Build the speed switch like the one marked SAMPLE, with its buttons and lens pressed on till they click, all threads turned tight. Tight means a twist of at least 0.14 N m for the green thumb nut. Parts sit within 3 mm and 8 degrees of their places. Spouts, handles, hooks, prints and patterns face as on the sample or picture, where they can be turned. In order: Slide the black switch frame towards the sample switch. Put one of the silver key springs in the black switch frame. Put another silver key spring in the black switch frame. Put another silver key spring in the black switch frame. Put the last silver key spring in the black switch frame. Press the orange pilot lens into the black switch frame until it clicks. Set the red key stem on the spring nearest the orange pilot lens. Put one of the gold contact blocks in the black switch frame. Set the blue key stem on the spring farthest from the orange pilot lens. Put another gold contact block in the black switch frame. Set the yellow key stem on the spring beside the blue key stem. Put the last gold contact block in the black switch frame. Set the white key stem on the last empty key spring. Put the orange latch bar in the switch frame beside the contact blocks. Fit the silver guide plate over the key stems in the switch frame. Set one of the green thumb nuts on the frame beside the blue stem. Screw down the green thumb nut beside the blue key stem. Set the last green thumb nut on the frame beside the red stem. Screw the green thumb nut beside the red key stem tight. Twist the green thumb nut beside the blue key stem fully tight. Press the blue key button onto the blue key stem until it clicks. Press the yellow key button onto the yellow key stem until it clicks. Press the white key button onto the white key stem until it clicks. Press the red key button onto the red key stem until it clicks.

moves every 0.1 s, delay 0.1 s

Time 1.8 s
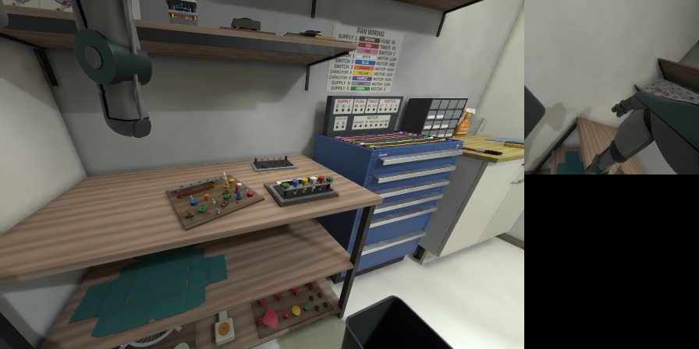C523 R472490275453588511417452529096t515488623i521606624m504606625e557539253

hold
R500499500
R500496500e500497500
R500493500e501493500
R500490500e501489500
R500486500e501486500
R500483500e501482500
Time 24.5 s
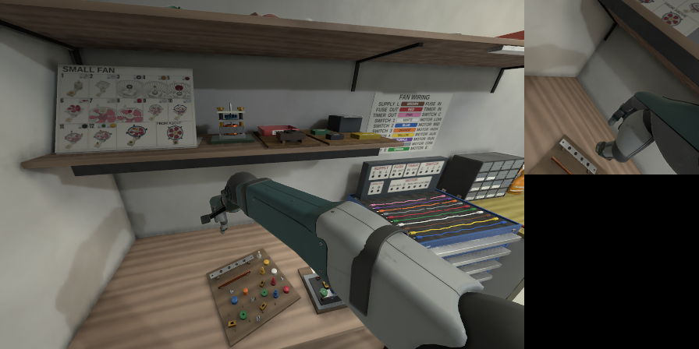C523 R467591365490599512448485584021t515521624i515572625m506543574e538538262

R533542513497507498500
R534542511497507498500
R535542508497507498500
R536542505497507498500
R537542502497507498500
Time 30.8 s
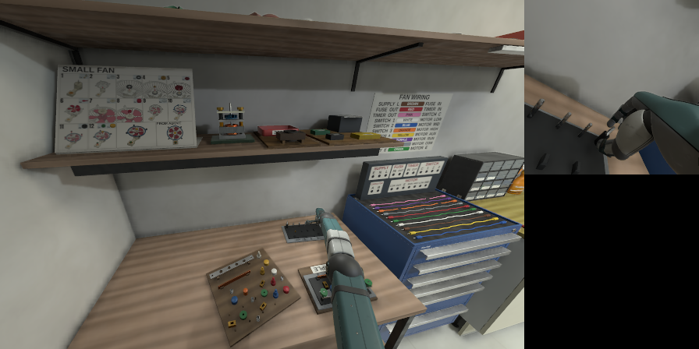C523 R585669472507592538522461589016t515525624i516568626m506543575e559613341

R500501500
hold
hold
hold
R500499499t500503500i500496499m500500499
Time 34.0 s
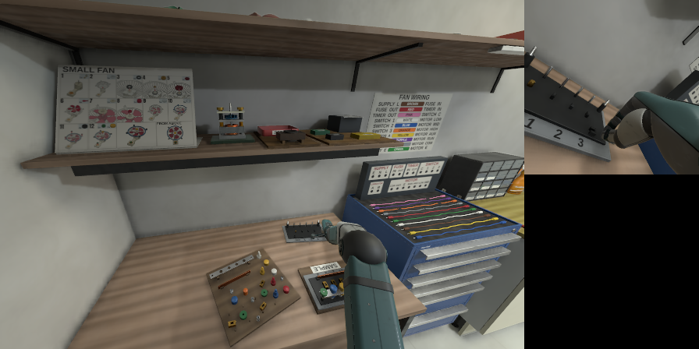C523 R586669446509592538525461588000t515542624i517552625m506543573e560581330

Rt502515493i503485493m500500497
R500495502499499499500t501506497i502493497m500500497
R500488504498498498500t501500499i501498500m500500497
R499479506496498497500i499499500m500500497
R500474508495497497500t500501499i500498499m500500497
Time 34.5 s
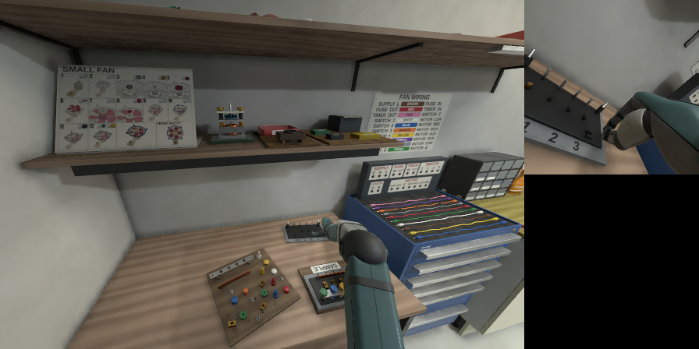C523 R587666447510593536523462590000t515541623i518553626m506543569e560581330

R500475507496497497500m500501499
R500481506496497497500
R499488504t500504499m500500501
hold
R500499500
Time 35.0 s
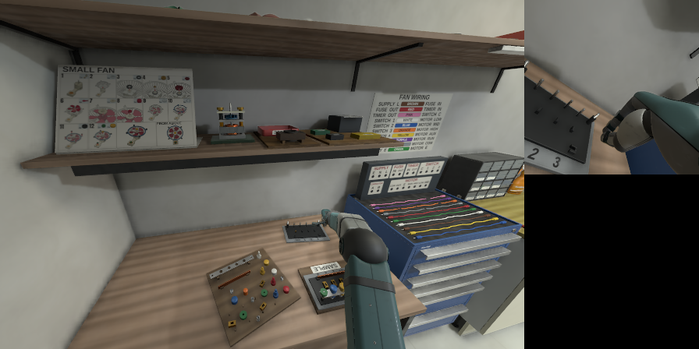C523 R586656450513594531517468593000t515539624i518550625m506544567e559578329

Rm500500501
hold
Ri500501500
Rt500501499i500506501m500500502
Rt500487502i499520504m500497514
Rt499470503i500541503m498515542
Rt500454500i503551498m498548553
Rt501460497i504536496m498561540
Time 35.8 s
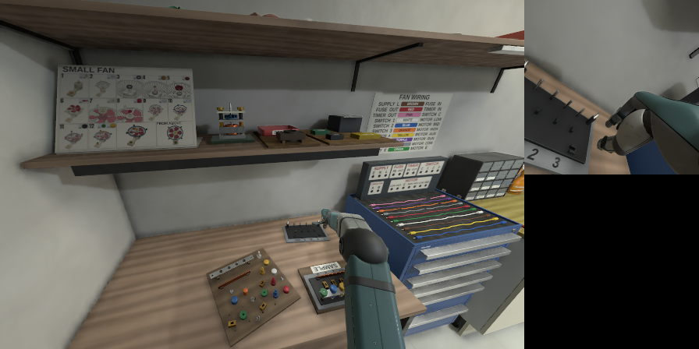C523 R587656450513594531517467593026t514521627i517577629m505546597e559578329

Rt501476496m500550516
Rt501488497i502510497m500522502
Rm500509500
Rt500498499i500505498
Rt500502501i500498501m500499500
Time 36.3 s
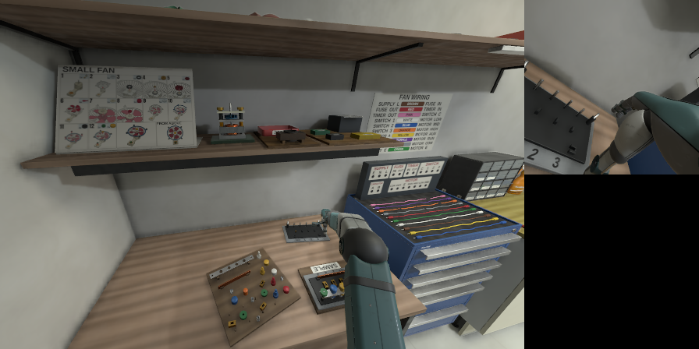C523 R587656450513594531517467593096t515487623i522606624m504605626e559578329

R500500503t500514501i500489501m500489499
R500500508t500517501i500484501
R499500511500499500500t500515501i500487500m500489500
R499500511t500513500i500489500m500488500
R499500511t500513500i500487500m500488500
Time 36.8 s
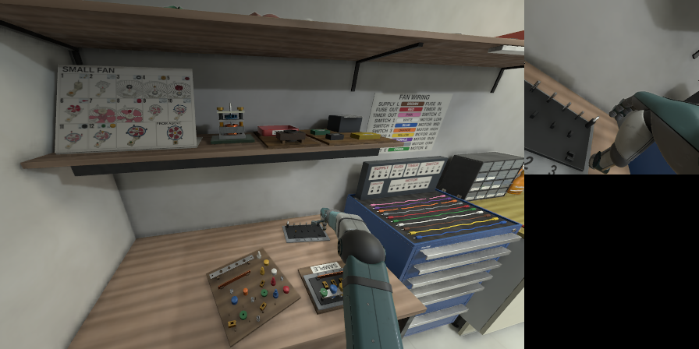C523 R586656453513594531517467593073t515504624i521590625m504593625e559581330

R500500511t500511500i500488500m500488500
R500500511t500511500i500488500m500488500
R499500511t500510500i500488500m500488500
R499500511500499500500t500509500i500495500m500489500
R500501511t500502500i500495500m500495500
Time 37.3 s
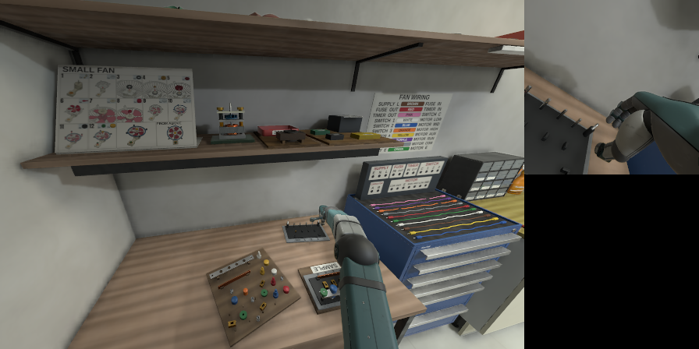C523 R586656459512594531516468593037t515521624i521571625m504574625e559588334

R500502511t500502500m500496500
R500503511t500503499i500496499
R500505510t499500500i500499500
R500506509t500506499i500495499m500498499
R499513509t500499501i500501501m499500500
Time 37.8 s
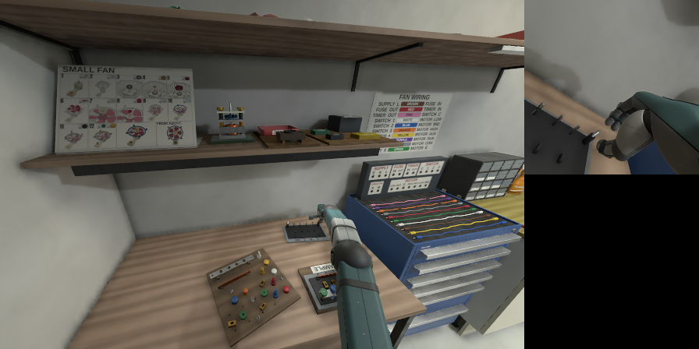C523 R586658465512594531516468593029t515524624i521568625m504568625e559597337

R499522510501499499500t500501500i500501500m500501500
R500526508m500501500
R500523503500500500500i500501500
R500515500
R500507500
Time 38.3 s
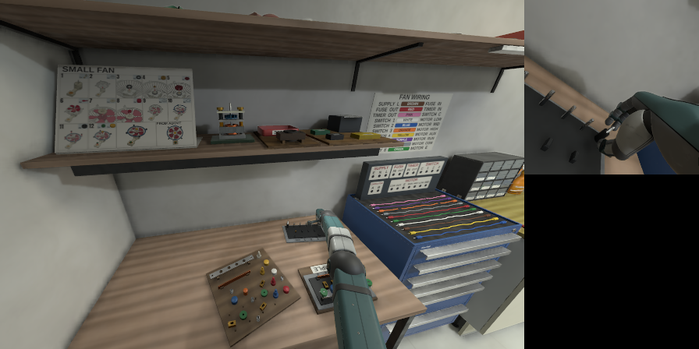C523 R586669468512594531515468593028t515526624i521568625m504568625e560610340

R500503500
R500501500
hold
hold
hold
R499500502i500499500
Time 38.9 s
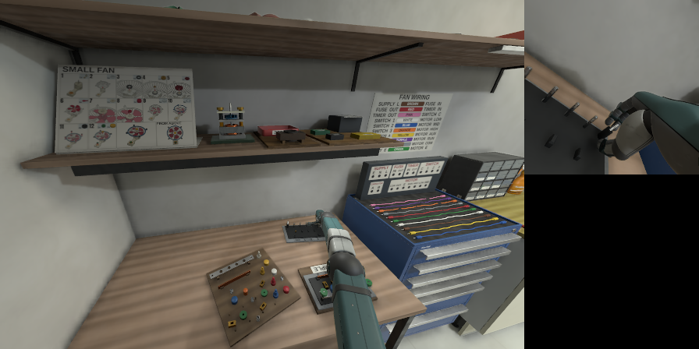C523 R586670469512594531515468593028t515526624i521568625m504568625e560611341

R498500503t501505499i500496499m500499500
Rt500504500i500495500m500496500
hold
Rt500502501i500497501m500496501
Rt500503500i500495500m500496500
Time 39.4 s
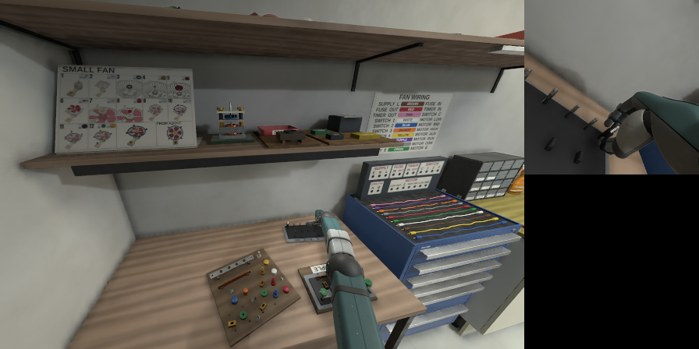C523 R585670469512594531515468593020t515529624i521564625m504565625e559613341

Rt500503500i500494500m500495500
Rt500504500i500494500m500495500
Ri500494500m500495500
Rt500504500m500500499
R500500500500500500500t500504500i500499499m500501499
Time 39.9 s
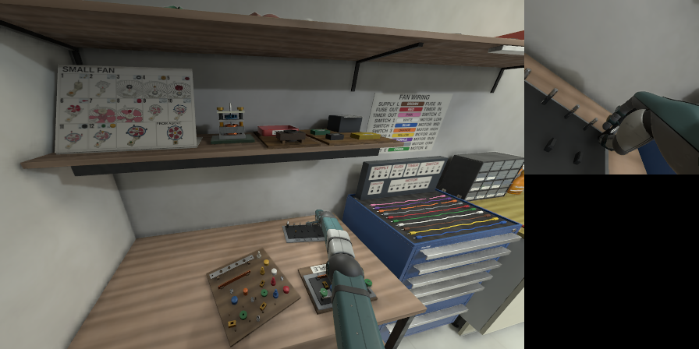C523 R585670469512594531515467593010t515534624i521557626m504560626e559613341

Rt500504500
Rt500505498i499493498m500496499
Rt501514495i499486496m500493498
Rt502523490i498481492m501490496
R500500499t503524490i498482492
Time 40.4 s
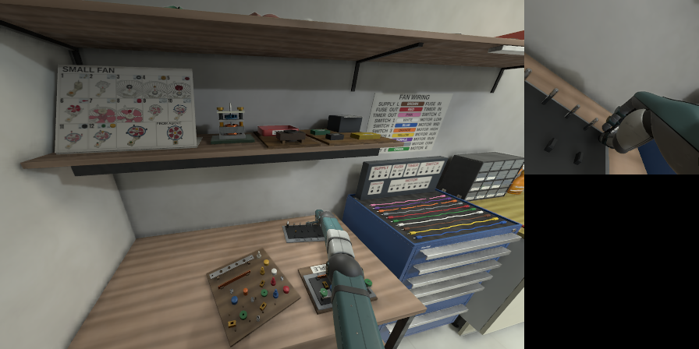C523 R585670469512594531515468593005t515537624i521553625m504559625e560613341

R501499493m501490496
R502499486t501519491m500488495
R503499479t501517492
R503499476499501500500i502481492m501486494
R504500474
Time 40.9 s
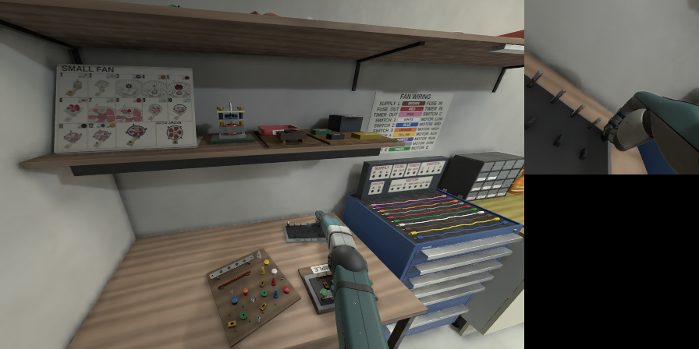C523 R584670465512594532514467593000t516546621i518555626m502569629e559604339

R502500475
R497499478i494488494
R499500481500501500500t503509496i495493497
R500501482
R500500483t502491506i500505503m500498502
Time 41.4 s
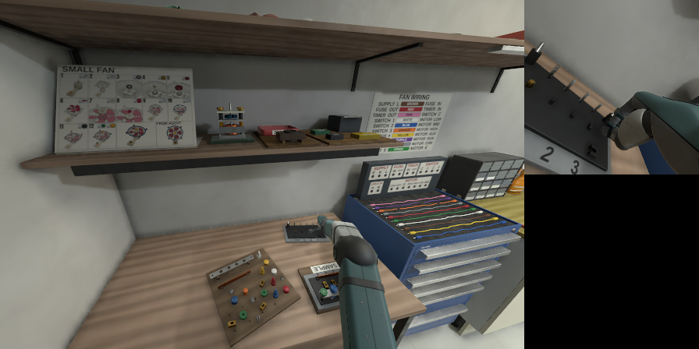C523 R585670454512594531516467593000t512551619i519545623m504555624e559590334

R500500485
R500500487t504492504i504505502
R500499491t503494502i502501501m500498499
R500500496t502495501m500497499
hold
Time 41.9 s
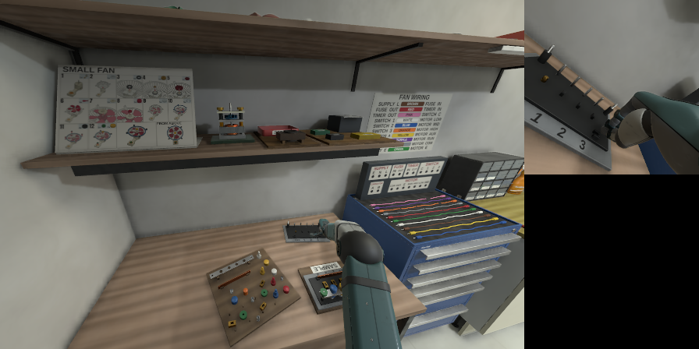C523 R584670447513594531516467593000t512549621i522548625m504555626e559583331

R500500500500500500500t502495501i501502501m500498499
R499494500t501495501
R499486500498500500500
R496483501494499501500t501495501i501502501
R492484503490498502500
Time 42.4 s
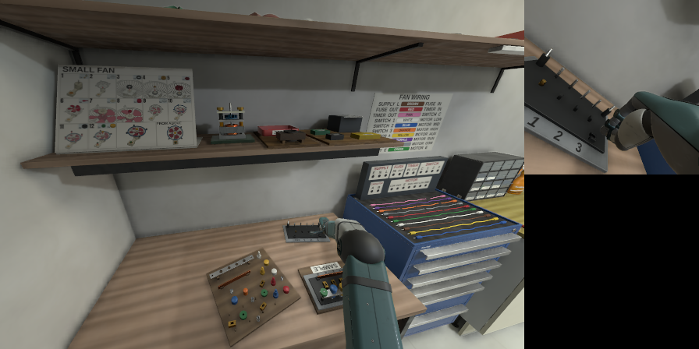C523 R584667447512595529516469594000t512548620i522547625m504554626e559581330

R490487503488498502500i501503501
R490488503487497502500i501503501
R491489502489498501500t500496501
R493492502492498501500i502503501
R496495501495499501500t500496501
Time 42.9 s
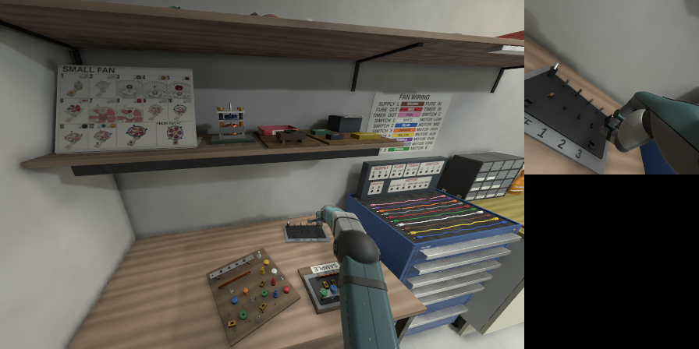C523 R579660448509599509513490599000t512547620i523547625m504554626e557583332

Ri501503501
hold
hold
Rt500498501i500502501
Rt500495502i501510503m500498499
Rt497475505i501527504m501488482
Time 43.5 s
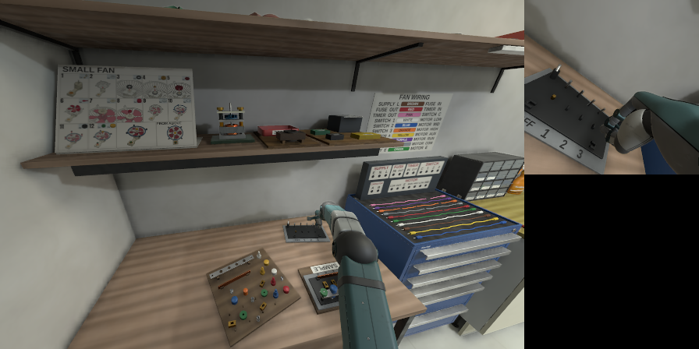C523 R578659448508599506512493599000t512544620i524550626m504553626e557584332

Rt496462504i499542501m502487464
Rt499455501i494545497m501494456
Rt503463497i493531495m501501470
Rt504478497i494517496
Rt503490498i496506498m501501495
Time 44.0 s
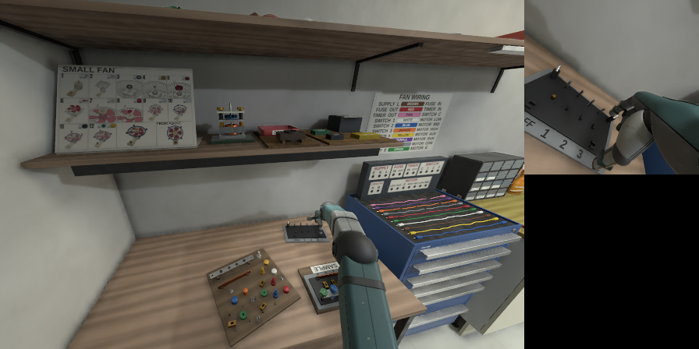C523 R578659448508599506512493599058t510498625i520600626m505542581e557584332

Rt502496499m500501496
Rm500501497
R499500501t501510502i499495502
R496500503499499500500t500518502i499489502
R493500505499498500500t500517501i499489501
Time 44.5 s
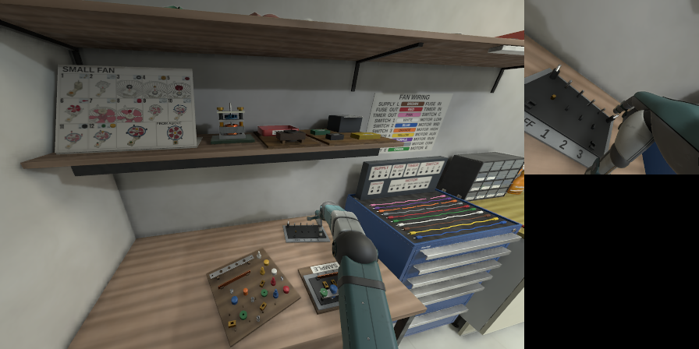C523 R578659448508599506512493599070t514489623i516605624m506544575e557584333

R492499507499498500500t501513500i500488500
R492499507499498500500t501512500i499489500
R492500507499498500500t501514500i500488500
R491500507499498499500t501514500i500488500
R491501507499497499500t500511500i500489500
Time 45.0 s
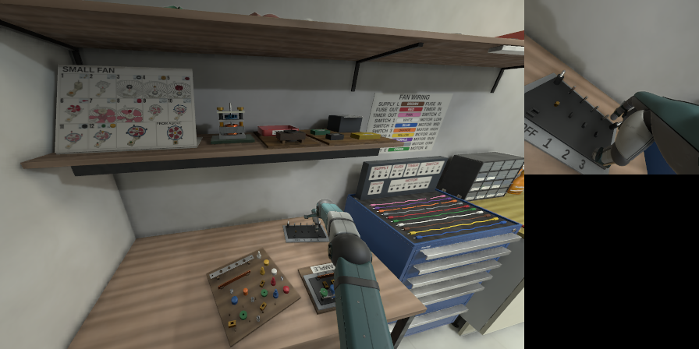C523 R574659451508600504509495599037t515513624i515585626m506544575e555589335

R491503507499498500500t500508500i500488500
R492504507499498500500t500507500i500488500
R493507506499498500500t500501499i500495499
R493515507499498500500t502515496i502484496m500500497
R492524507499498500500t500502499i500495499m500500499
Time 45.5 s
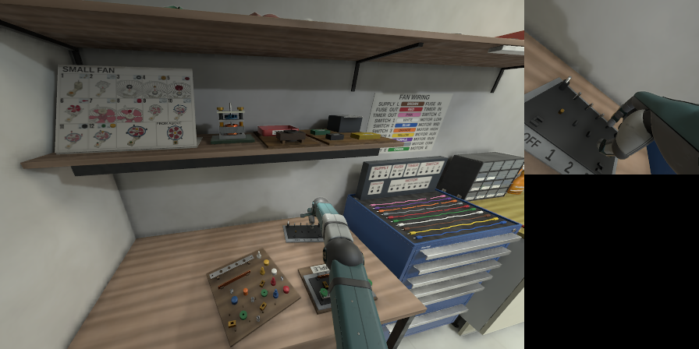C523 R570661455509600502505497600015t515526624i515569625m506544574e554596338

R495527504t501514497i502484496m500500498
R498522501t499495502i499504502m500500502
R500513500t500507499i500494499m501500500
R500507500t499493502i498509502m500500502
Ri499506501m500500501
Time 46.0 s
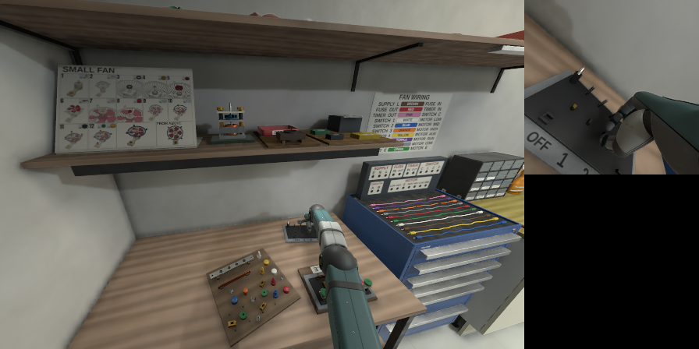C523 R568672457509600502503498600003t515534623i516560624m506544573e553604341

R500501500t500493502
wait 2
Rt500498500
Rt500498500
Rt500497500
hold
Rt500501501i500497501
R501502500500499499500t501506499i501495499m500500499
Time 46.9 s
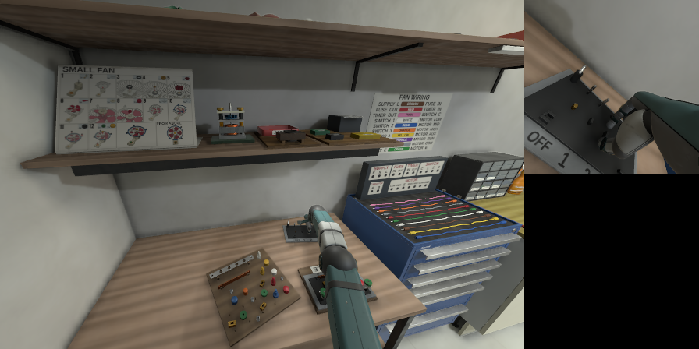C523 R568673457509600502503498600011t515528624i515565625m506544574e553605341

R501503501500498499500t502515496i502486496m500500497
R501504501500499499500t502524492i503478492
Rt503525490i504478490m500500497
Rm500500497
Rt502521492i503484493m500500497
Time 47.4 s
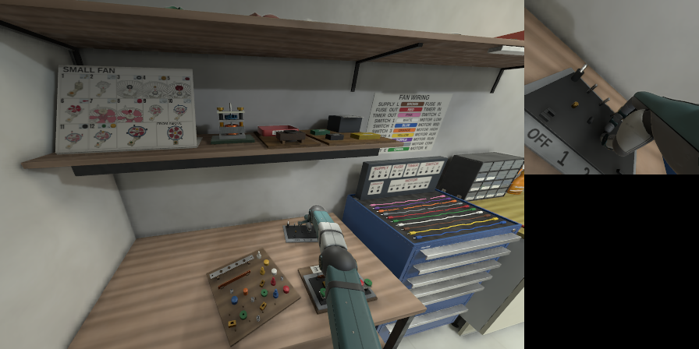C523 R568673457510599502501498600000t515536623i517554623m506544571e553605341

R500504497t502516494i502490496m500500497
R500504493t501511497i501495499m500500497
R500504489t501504499i500498499m500500497
R500504485499501501500t500496501i500498499m500500499
R500505482499502502500t500493502m500500502
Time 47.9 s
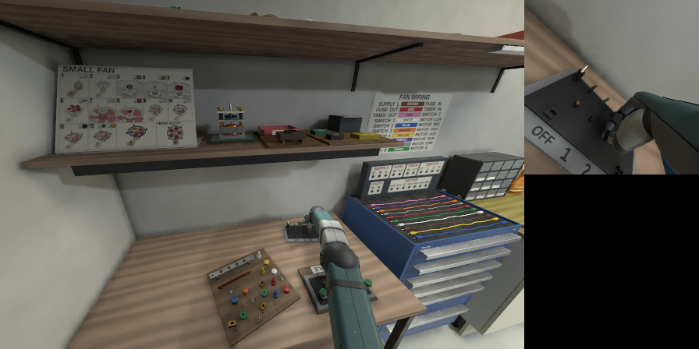C523 R568673455511599503501497600000t516543621i516560625m507544567e553600339

R500506481t499496501i501491498
R501506480498502501500t500499500m500500503
R501507478497502502500
R501509478497502502500
R502509478497502502500
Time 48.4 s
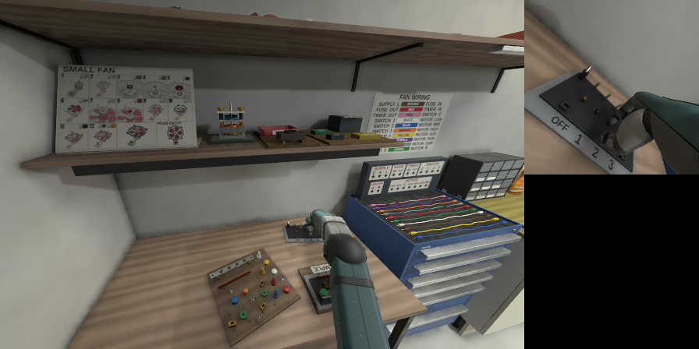C523 R567672448509600504505495600010t516538622i513582627m507544569e553588335

R502509477497503502500
R502508476496503502500
R503507477
R503506483497502501500t500501500i503477496
R501502492t500502500i501493498
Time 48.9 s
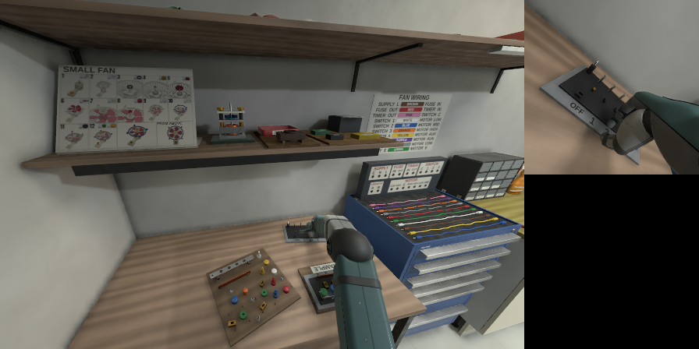C523 R567674438506600502508497600000t516538622i516559624m507544570e552579331

R501500495499501501500t500496502i500501502m500500505
Rt499497502
Rt500499502i500501502
Rt500503500i500496500
Rt500505500i500495500
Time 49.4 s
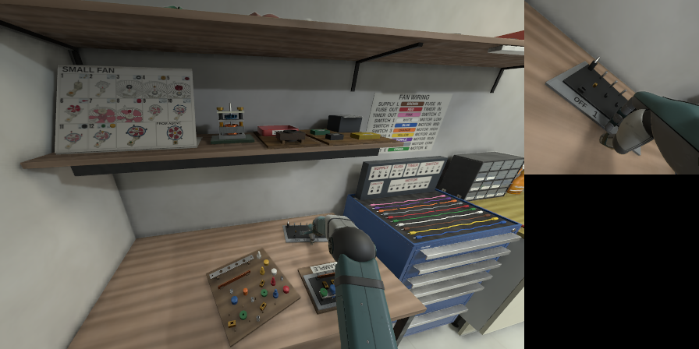C523 R567674436505600501510498600000t515536624i516558626m507544574e553578330

Rt500505500i501494500
Rt500504500i501495500
Rt500503499i501495498
R499495500t501514495i502484494m500500497
R498484501t501512496i502487496
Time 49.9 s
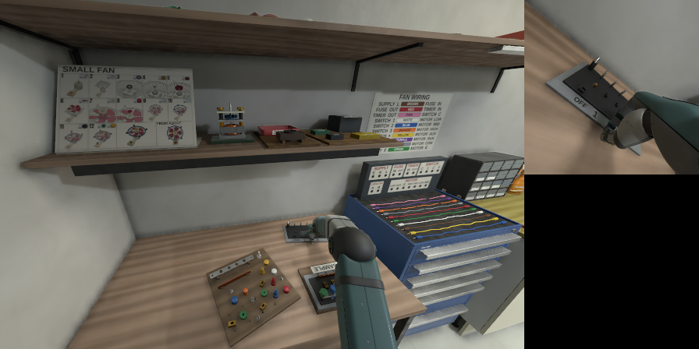C523 R567674436505600501510498600000t515540625i517552626m507544575e553578330

R492474504502500501500t500504499i501495499m500500497
R479471509505500502500m500500497
R472473512506500503500t500503499i500499500m500500497
R475480510505500503500t500505498i500498499m500500498
R483487507504500502500i501497499
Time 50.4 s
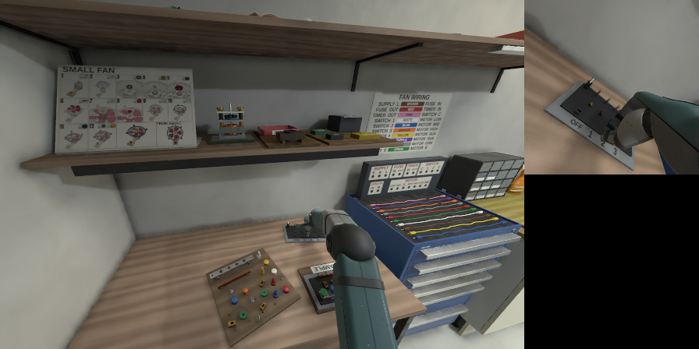C523 R559662439503600507510493599000t515540625i517551625m507544570e549574327

R492495503t501505498
R498499501
Rm500500499
Rt500504499
Rt500503499i500498499
Rt500494502i499510502m499499508
Rt499476503i500525503m498506531
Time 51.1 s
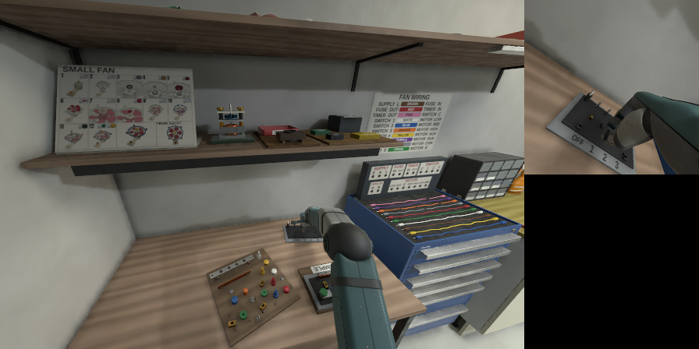C523 R555658441501599510510489599000t515541624i517552626m507544568e548573327

Rt500460502i500540501m498530551
Rt501459499i504540498m497554546
Rt501467496i504526497m496554526
Rt500481496i504517496m501537507
Rm501517500
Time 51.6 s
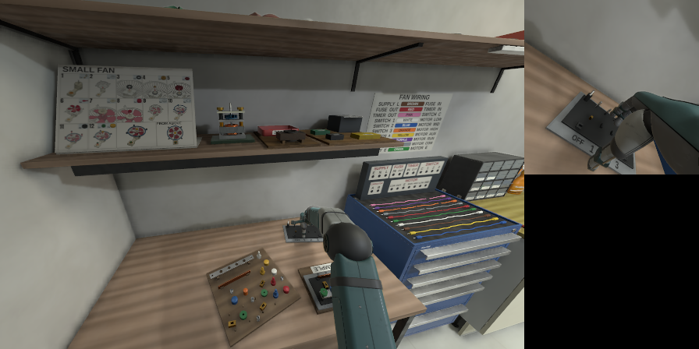C523 R555658441501599510510490599089t515494625i520600626m502595626e548573327

Rt500496499
R498500502t500510501i500490501m501489500
R496500506501499500500t500511501m500488500
R494500510t500513501i500486500m500488500
R493499511501499500500t500509501i500490500m500489500
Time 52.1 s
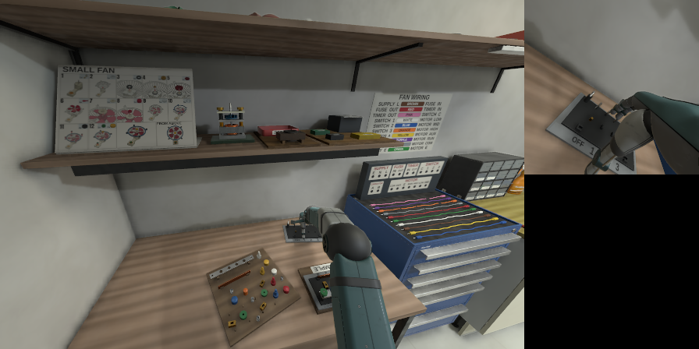C523 R554658442501599511509489599088t515494624i521597626m504596626e547574327

R492498511501498500500i500489500m500488500
R492499511i500488500m500488500
R492499512501499500500t500501498i500489500m500488500
R493500512502499500500t500506499i500488500m500488500
R493500511502499500500t500508499i500488500m500488500
